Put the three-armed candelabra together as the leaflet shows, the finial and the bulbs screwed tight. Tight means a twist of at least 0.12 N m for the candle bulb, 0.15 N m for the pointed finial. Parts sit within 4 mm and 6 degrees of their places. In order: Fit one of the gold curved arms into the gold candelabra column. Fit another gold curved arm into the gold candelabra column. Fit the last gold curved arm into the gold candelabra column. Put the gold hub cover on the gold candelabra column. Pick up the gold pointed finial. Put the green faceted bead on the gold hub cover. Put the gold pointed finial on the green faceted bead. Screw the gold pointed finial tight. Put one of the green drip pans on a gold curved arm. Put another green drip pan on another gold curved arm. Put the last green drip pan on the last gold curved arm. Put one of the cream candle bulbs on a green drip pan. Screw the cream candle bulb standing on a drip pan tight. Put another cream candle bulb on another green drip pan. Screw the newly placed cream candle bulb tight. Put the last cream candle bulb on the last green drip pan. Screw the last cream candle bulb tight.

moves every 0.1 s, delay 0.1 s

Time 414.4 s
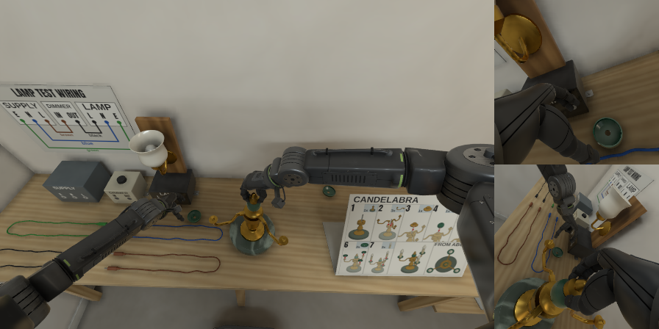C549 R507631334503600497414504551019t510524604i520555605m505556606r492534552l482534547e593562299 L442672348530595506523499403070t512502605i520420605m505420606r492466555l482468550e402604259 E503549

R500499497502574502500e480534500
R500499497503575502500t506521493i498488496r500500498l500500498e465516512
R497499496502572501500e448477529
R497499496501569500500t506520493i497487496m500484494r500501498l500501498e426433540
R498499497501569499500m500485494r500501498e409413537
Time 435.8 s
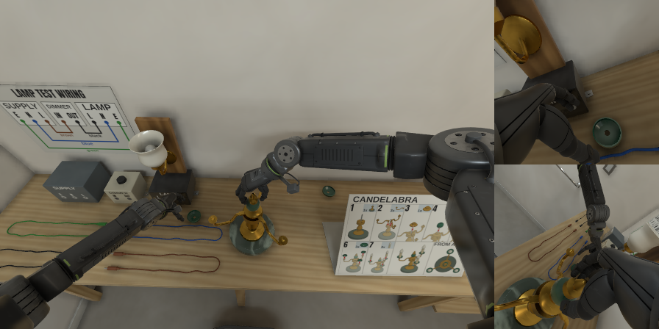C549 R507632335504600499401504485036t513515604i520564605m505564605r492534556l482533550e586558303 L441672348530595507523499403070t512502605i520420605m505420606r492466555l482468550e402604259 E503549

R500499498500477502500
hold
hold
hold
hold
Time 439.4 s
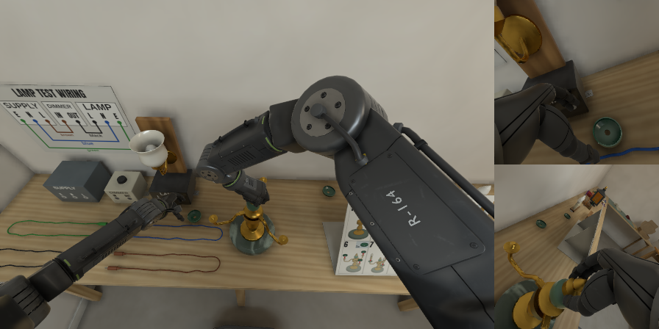C549 R507632335499600503599501486019t513523604i520555605m505555605r492535547l481535543e531540305 L442672349530595507523499403070t512502605i520420605m505420606r492466555l482468550e402604260 E503549

hold
R498499499
hold
Rt504518494m500489496r500501500
R498499499499496501500t502509498i499495499m500495498
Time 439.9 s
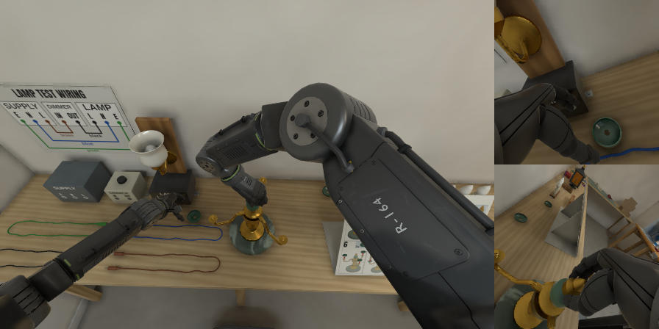C549 R507632335500600504595502469019t512523604i520555605m505555605r492535547l481535543e529541304 L442672349530595507523499403070t512502605i520420605m505420606r492466555l482468550e402604260 E503549

R499499499499490501500t500499500i500499500m500499500r500499500
R499499498499475501500i500501500m500501500r500499500e509496503
R500500498499458500500t500498500i500501500m500501500e522498507
R500500498499443500500t500498500i500501500m500502500e535502511
R500500498499435500500t500496500i500502500m500503500e544505512
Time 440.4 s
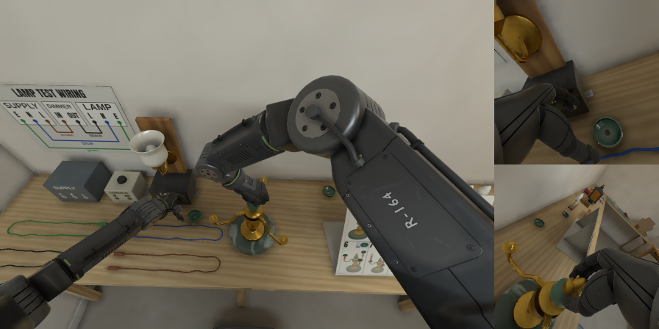C549 R507632335499600503600501491023t512522604i520558606m505557606r492535547l481535543e531539305 L442672349530595507523499403070t512502605i520420605m505420606r492466555l482468550e403604260 E503549

R499499498500432501500t500494500i500506499m500507499r500499502l500500501e550508511
R499498498500432501500i500505499r500499505l501498504e553510509
R499498498501432501500i500503500m501504500r500499504l500499503
R500498498501432500500l501499505e548496502
R501499497500432500500r500500502e558504499
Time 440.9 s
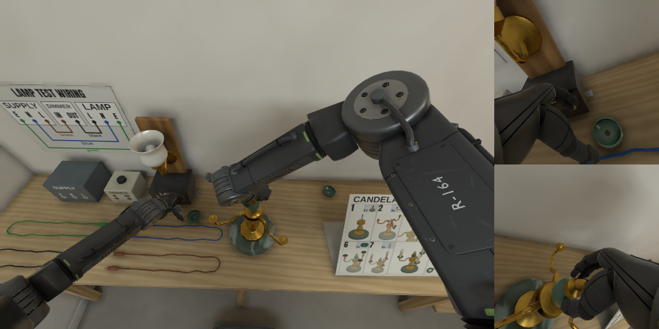C549 R507632334497600500560502580035t512516604i520564605m505564605r492534551l482534546e550541309 L442672348530595507523499403070t512502605i520420605m505420606r492466555l482468550e402604259 E503549

R502500497500432500500l500499503e566513496
R502500498500432500500r500500502e567516492
R503500499501431500500r500500502l500500501e563514488
R503500499501431500500e551509487
R503500499500431500500e536498489
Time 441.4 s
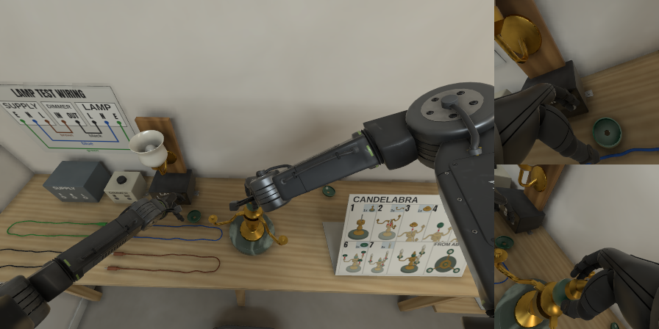C549 R506632334500600497470502595036t512515604i520563605m506564605r492533554l482533549e573543307 L441672348530595507523499403070t512502605i520420605m505420606r492466555l482468550e402604259 E503549

R503499500500442501500r500500501l500500501e519492493
R502498500501458502500
R501498501501473502500e496487500
R501499501500482501500
R501500500500485500500e484483503
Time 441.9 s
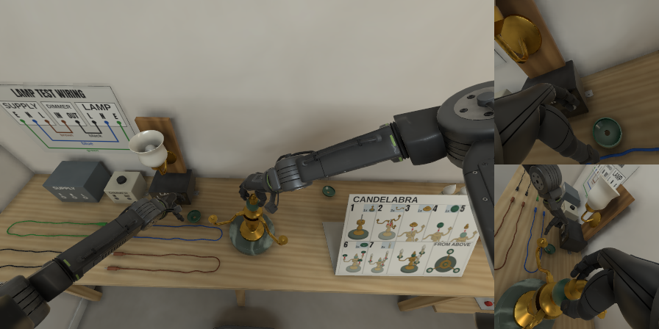C549 R507632334501600498419502558036t512515604i520563605m506564605r492534555l482533550e582541305 L441672348530595507523499403070t512502605i520420605m505420606r492466555l482468550e402604259 E503549

R501499499500486500500
R497500500502487501500e488495503
R497500501501487500500e506514500
R501499500500486500500e536549492
R504499498499482500500e538556489
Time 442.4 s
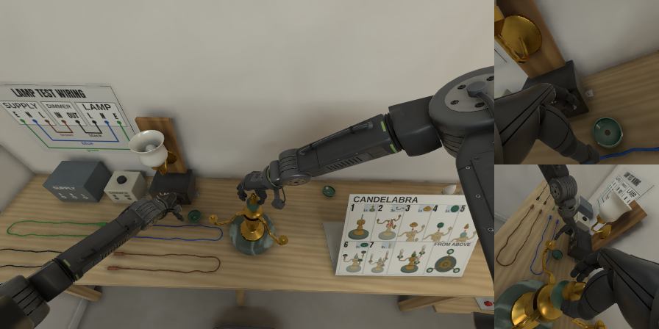C549 R506632335501600499408502539036t512515604i520563605m506564605r492534555l482533550e578537306 L442672348530595507523499403070t512502605i520420605m505420606r492466555l482468550e402604259 E503549

R506499497499471500500e532562487
R505499498499460500500e513555491
R502500498500453500500
R500499498500451501500
R498499498500459502500
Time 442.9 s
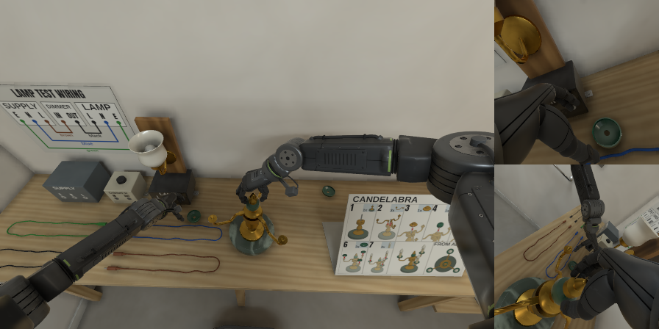C549 R507632335503600499400503501036t513515604i520563605m506564605r492534555l482533550e587559302 L441672348530595507523499403070t512502605i520420605m505420606r492466555l482468550e402604259 E503549

R499499498500473502500
R500498498500487501500
hold
R501499499
hold
